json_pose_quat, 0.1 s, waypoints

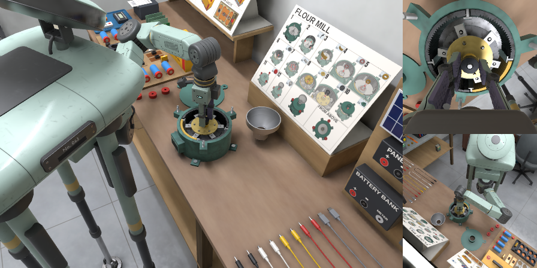R 452 -181 916, 0 0 -100, -98 -21 0, 31. Base. Camera -224 -598 1651, 59 38 -71, 53 -85 0
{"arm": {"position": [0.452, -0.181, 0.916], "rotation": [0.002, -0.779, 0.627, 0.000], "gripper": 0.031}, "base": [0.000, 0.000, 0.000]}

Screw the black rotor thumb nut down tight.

{"arm": {"position": [0.451, -0.181, 0.916], "rotation": [0.001, -0.718, 0.696, -0.001], "gripper": 0.000}}
